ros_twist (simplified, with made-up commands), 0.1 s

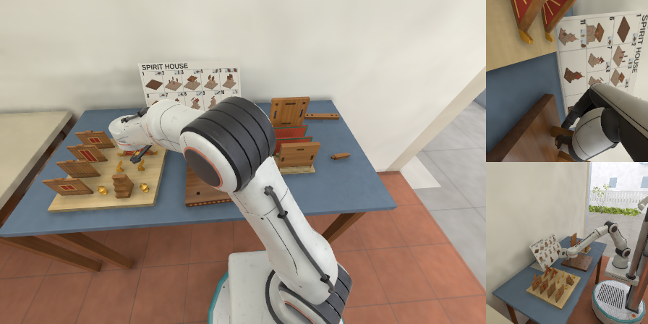R 588 279 48, 6 -74 -67, 99 13 -5, 4, tips 24 48 177, 22 82 178, 10 64 89, -14 61 79, -31 59 72. Base. Head -4 51. Camera 17 153 615, 63 -4 -78, -7 -100 0

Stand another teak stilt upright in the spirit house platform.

twist: {linear: {x: 0.000, y: 0.000, z: 0.000}, angular: {x: 0.00, y: 0.00, z: 0.00}}
gripper: {position: 0.000}
thumb: {thumb_x: 0.000, thumb_y: -0.060, thumb_z: 0.020}
index: {index_x: -0.010, index_y: 0.060, index_z: 0.020}
middle: {middle_x: 0.000, middle_y: 0.000, middle_z: 0.000}
ring: {ring_x: 0.000, ring_y: 0.000, ring_z: 0.000}
little: {little_x: 0.000, little_y: 0.000, little_z: 0.000}
cmd_vel: {linear: {x: 0.000, y: 0.000}, angular: {z: 0.00}}
head: {pan: 0.00, tilt: 0.00}
